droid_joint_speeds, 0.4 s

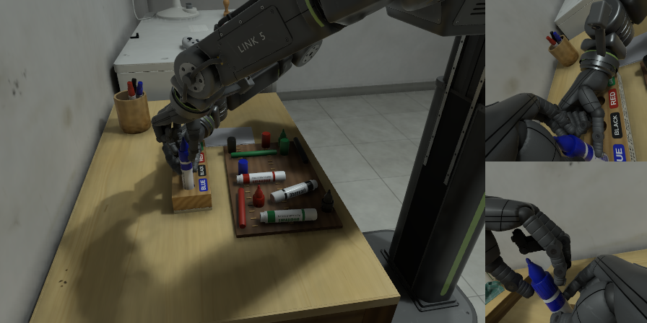R joints 37 5 -50 54 111 -26 -9, 575 118 827, -16 93 -34, 98 18 2, 6, tips 12 27 104, 13 53 105, 6 38 53, -9 36 47, -18 35 43. L joints 93 36 -123 86 105 -23 -16, 575 123 868, 1 2 -100, -57 82 1, 27, tips 13 -20 105, 20 -59 105, 6 -59 105, -8 -34 50, -18 -34 45. Torso joints 736. Base. Camera 554 683 1195, -13 -83 -54, -99 16 -1

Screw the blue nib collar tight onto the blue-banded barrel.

[0.00, -0.01, 0.01, -0.01, -0.01, -0.01, -0.01, 1.00, 0.000, 0.000, 0.000, 0.000, 0.000, 0.000, 0.000, 0.000, 0.000, 0.000, 0.000, 0.000, 0.000, 0.000, 0.000, -0.25, 0.14, 0.41, 0.35, -2.12, -0.76, 3.07, 0.67, 0.000, 0.000, 0.000, 0.000, 0.000, 0.000, 0.000, 0.000, 0.000, 0.000, 0.000, 0.003, 0.000, -0.002, 0.004, 0.001, 0.000, 0.000, 0.000]
